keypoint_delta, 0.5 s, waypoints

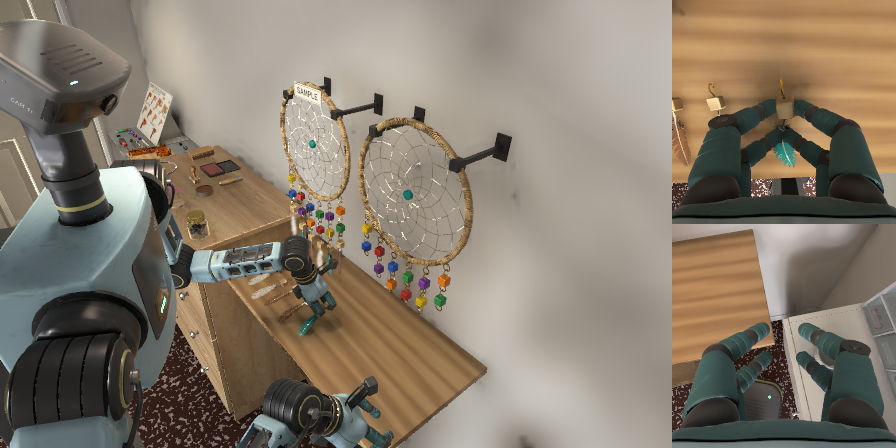R 63 712 421, 58 77 28, 43 0 -90, 29, tips 19 -22 131, 19 23 131, -19 22 131, -19 -22 131. L -42 804 828, 27 95 15, 58 -3 -82, 12, tips 19 15 130, 19 -13 130, -19 -8 128, -19 6 128. Base. Camera 874, 0 54 84, 100 1 0

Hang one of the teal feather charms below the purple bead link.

R500500500498500504502500496i500500500m500500500r500500500 L522484445610396566629395548t500487495i500523488m500511494r500488494 B500500500
